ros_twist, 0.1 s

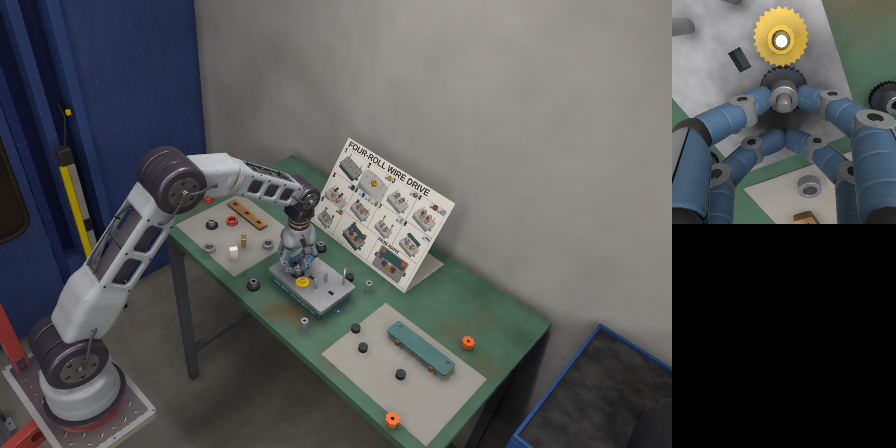R 897 -61 71, 0 1 -100, -90 43 1, 15, tips 18 -15 146, 18 16 147, -18 6 143, -18 -6 143. Base. Camera 125 -819 1156, 59 48 -65, 69 -72 9

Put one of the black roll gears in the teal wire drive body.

twist: {linear: {x: 0.000, y: 0.000, z: 0.000}, angular: {x: 0.00, y: 0.00, z: 0.00}}
gripper: {position: 0.019}
thumb: {thumb_x: -0.005, thumb_y: -0.015, thumb_z: -0.002}
index: {index_x: 0.000, index_y: 0.014, index_z: 0.000}
middle: {middle_x: 0.000, middle_y: 0.010, middle_z: 0.007}
ring: {ring_x: 0.000, ring_y: -0.010, ring_z: 0.007}
cmd_vel: {linear: {x: 0.000, y: 0.000}, angular: {z: 0.00}}
